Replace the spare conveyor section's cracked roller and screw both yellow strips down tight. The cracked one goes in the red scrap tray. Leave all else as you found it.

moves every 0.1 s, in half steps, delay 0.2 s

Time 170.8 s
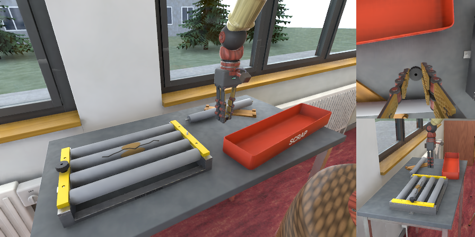C527 R543584413500600499411499454027e567436347

R501522496502500501515
R500508497
R500504497500500500500
hold
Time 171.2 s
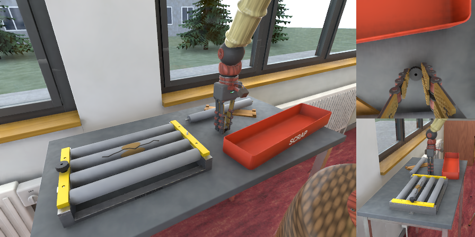C527 R543595412500600500411500454027e565442352

hold
hold
hold
hold
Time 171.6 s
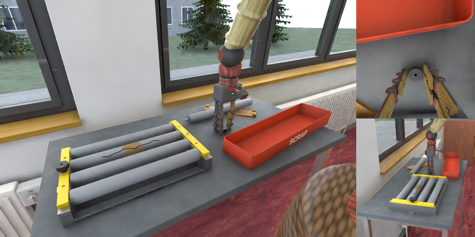C527 R543595413500600500411500454041e565442353

hold
hold
hold
R498496496
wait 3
R501484498
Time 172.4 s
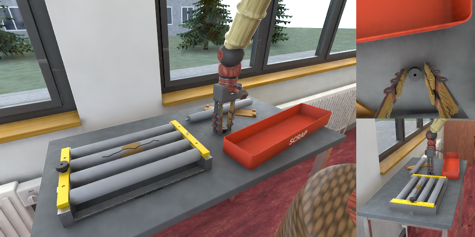C527 R543595412500600500411500454042e565442352

R502468497
R501444496
R501424496500498500492
R498412496500492500500
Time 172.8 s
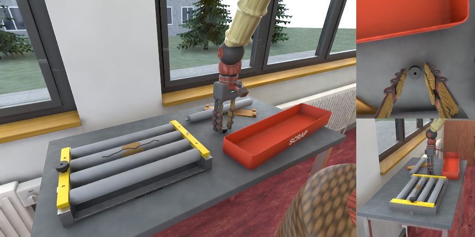C527 R543591412500600500411500454042e566438349

R495414494498480499500
R487434491498450499500
R479458485501418498500
R468480475501398498500
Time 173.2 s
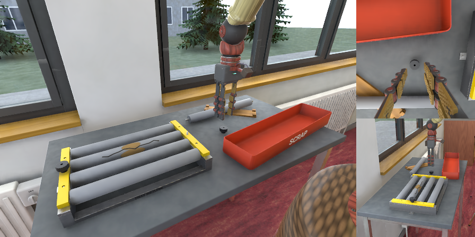C527 R542575412500600500415500448037e568431342

R459490468500390500500
R449496461498388499500
R444498458500388500500
R441498456500388500500
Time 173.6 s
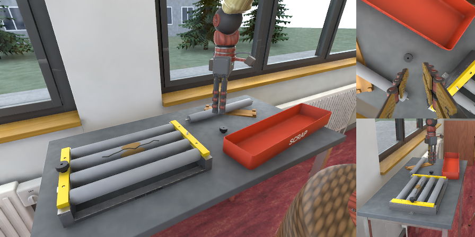C527 R534570406500600500479500402034e565428336

R441496456500388500500
R441496456500388500500
R442498457500388500500
R449498461500388500500
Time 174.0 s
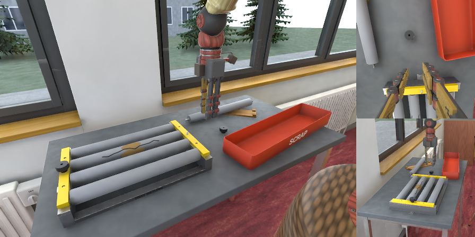C527 R523570398500600500551500414034e562428332

R456498469500388500500
R465504473499390502500
R473512479499394502500
R485518487499418502500
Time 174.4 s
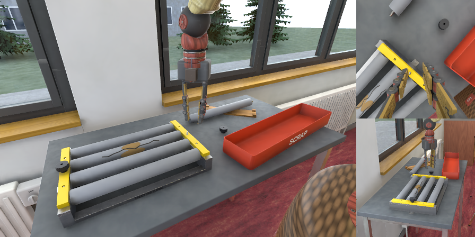C527 R510570389501600501600499492034e556428329

R491516491500446500500
R498508496500472500500
hold
hold
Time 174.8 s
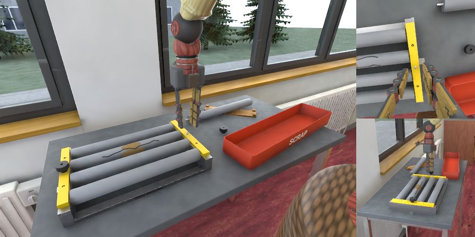C527 R507574387500600500591500542034e554429329

hold
hold
hold
R504498501
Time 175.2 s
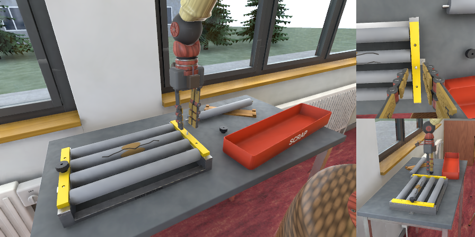C527 R506574387500600500589500546034e554430330

hold
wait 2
R503504500
R503514500
R502526501
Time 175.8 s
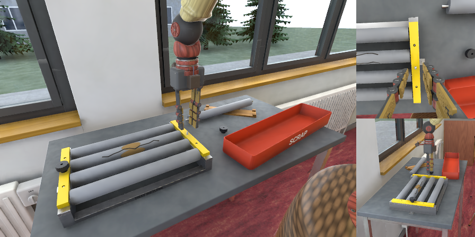C527 R507574387500600500589500546034e553430330

R502532501
R503530500
R504524498500500500478
R504514498
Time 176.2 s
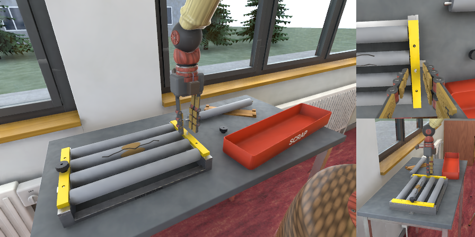C527 R507581387500600500589500546034e551433333

R501506498
hold
hold
hold
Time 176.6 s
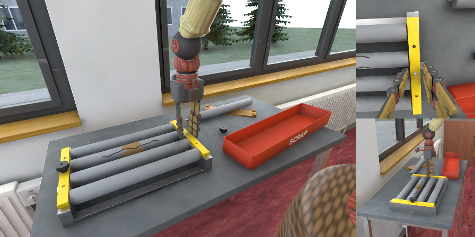C527 R507584387501600500589500546034e550434334

R503498500
hold
hold
R503494500
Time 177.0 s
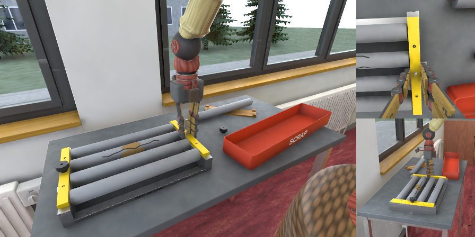C527 R507584387500600500589500546021e550434334

R503488500
R502478501
R503468500
R503458500
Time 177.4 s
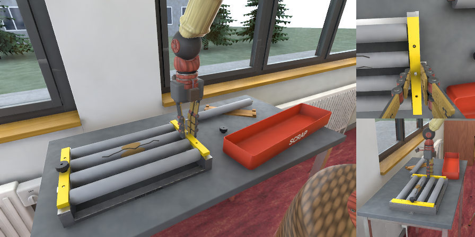C527 R507583387500600500589500546021e550434334

R504450498
R509446501500502500500
R518450505500506500500
R544466514499516502500
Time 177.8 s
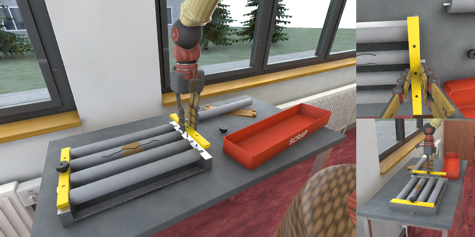C527 R507575387500600500589500546021e553430330

R565484522499526502500
R573502522500530500500
R565516522501526498500
R544542514501518498500
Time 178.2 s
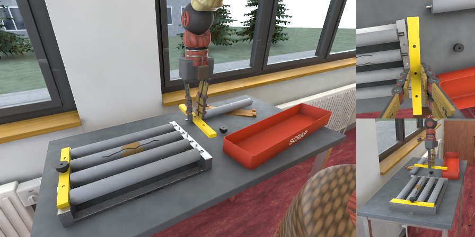C527 R517568390499600500595501532021e561426328

R521564505
R506578499501502498500
R501580498
R501570498
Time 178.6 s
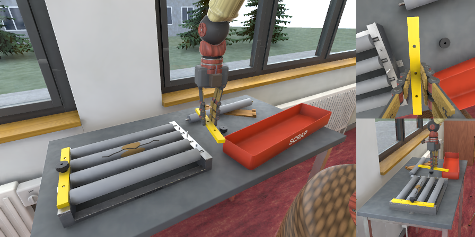C527 R525577393500600500598500522021e561429333

R501552498
R502534497
R501520498502500501513
R501508498
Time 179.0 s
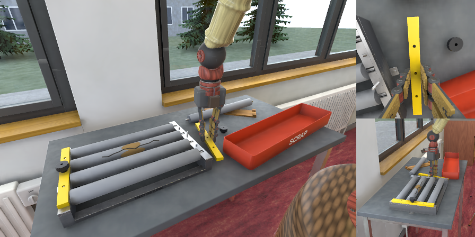C527 R525594393500600500598500521021e556438342

R500502500
hold
hold
R501500498
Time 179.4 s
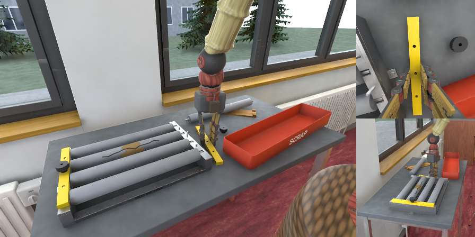C527 R525596393500600500598500521023e555439343

hold
hold
hold
R501490498
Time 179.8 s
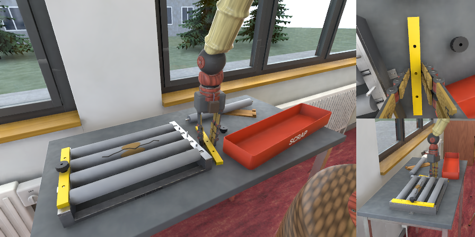C527 R525596393500600500598500521033e555439343

R503474500
R503448500
R502426497500502500511
R501412496500504500500
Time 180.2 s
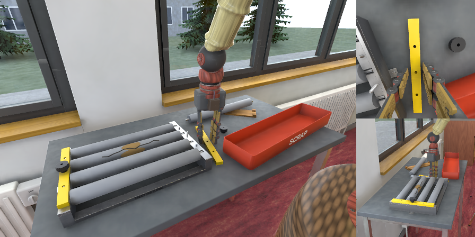C527 R525592393500600501598500521034e556438341

R495412497498512499500
R484428491497540500500
R469448485499568502500
R453470477500588500500
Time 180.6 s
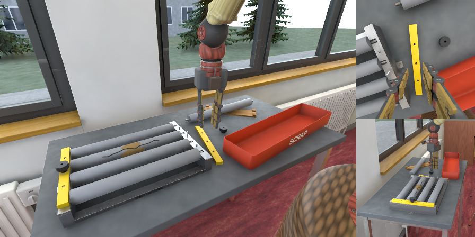C527 R523573392500600500600500507037e562428330

R441488468497600500500
R431496463497604500500
R424498461499604502500
R420496461500604503500
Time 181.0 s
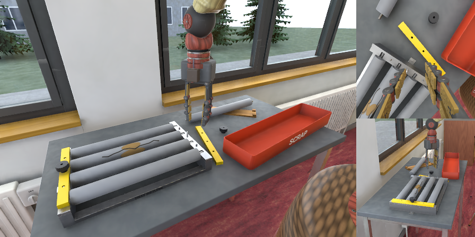C527 R513570387500600500585500448045e559427327

R421496459499604502500
R421496459499604502500
R420498461500606503500
R422498462499606504500
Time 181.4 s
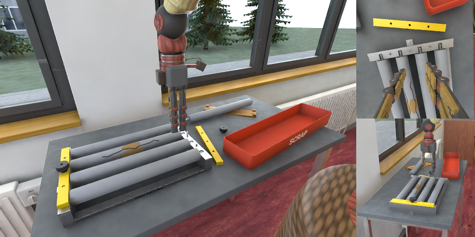C527 R495570378501600500524500403045e551428325

R422496462498604503500
R422496462498604503500
R423498460499604502500
R423496460499604502500
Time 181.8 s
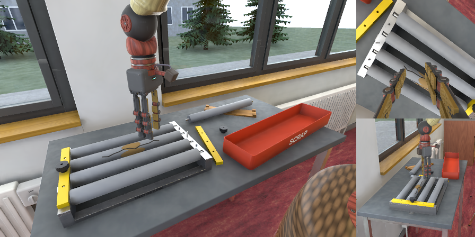C527 R475570369501600500440501420045e540432322

R422494462499604504500
R423496460499606504500
R423498460499608502500
R420496461499608502500
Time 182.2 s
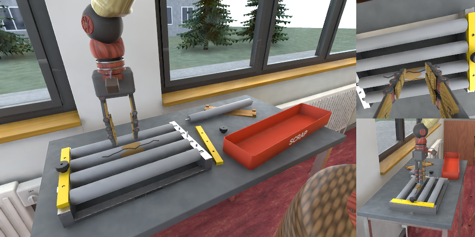C527 R460570362500600500403501477045e533434321

R418496460498610503500
R420496458499610504500
R423496460500610503500
R432496464499610502500
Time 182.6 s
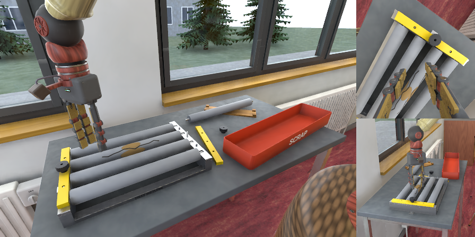C527 R439570352500600500423500564045e520441317

R444496472498608503500
R459496478499596504500
R475496487500570503500
R489496492499544502500
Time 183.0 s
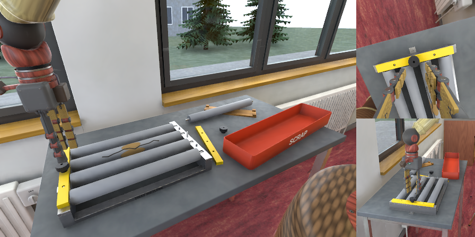C527 R427570346501600500483500599045e513446315

R498496496499520502500
hold
R503496500
R503496500500500500500
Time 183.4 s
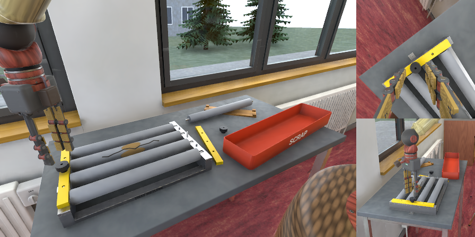C527 R424570344500600500511500599045e511448315

hold
hold
R504506501
R506514499
R506526499
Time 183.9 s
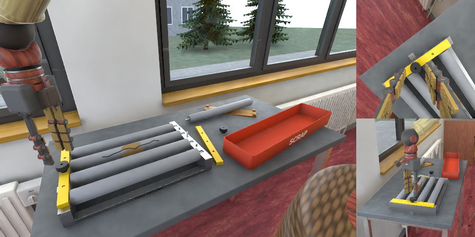C527 R424570344500600500511500599045e511448315

R503532500
R503530500
R502522501500500500474
R503512500
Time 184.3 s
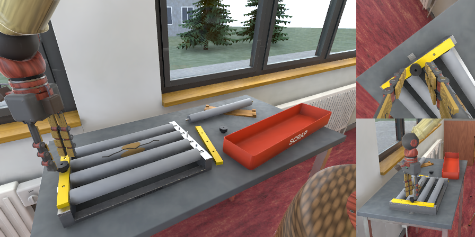C527 R424577344500600500511500599045e509451315

R503506500
R503500500
hold
hold
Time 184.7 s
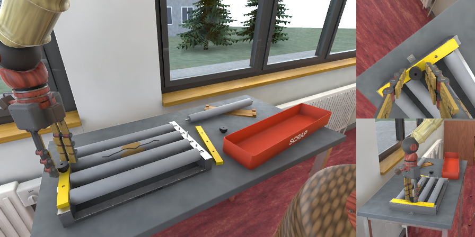C527 R424580344500600500511500599045e508452316

hold
hold
hold
hold
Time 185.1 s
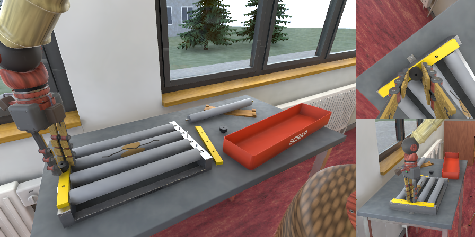C527 R424580344500600500511500599028e508452316

R503496500502450501500
R503496500502400501500
R503496500502382501500
R503496500502382501500
